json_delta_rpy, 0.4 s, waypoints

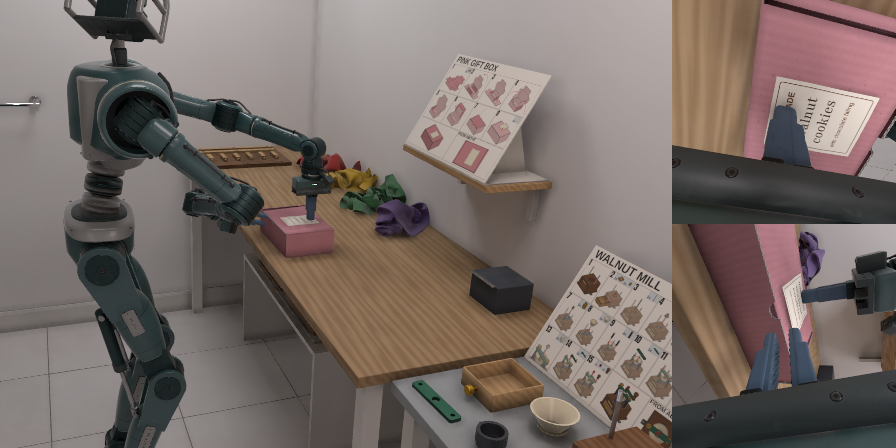R 407 -5 891, 95 7 -31, 31 1 95, 12. L 562 7 887, 0 -1 -100, -100 -5 0, 0. Base. Camera -95 -1883 1586, 34 88 -34, 94 -35 6

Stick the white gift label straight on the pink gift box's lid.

{"right": {"position": {"x": 15.0, "y": 0.7, "z": -36.7}, "rotation": {"roll": -0.6, "pitch": 6.6, "yaw": 0.0}}, "left": {"position": {"x": 0.8, "y": 0.9, "z": -4.3}, "rotation": {"roll": -0.1, "pitch": 0.0, "yaw": 0.0}}, "base": {"forward": 0.1, "left": 0.1, "turn_left": 0.0}}
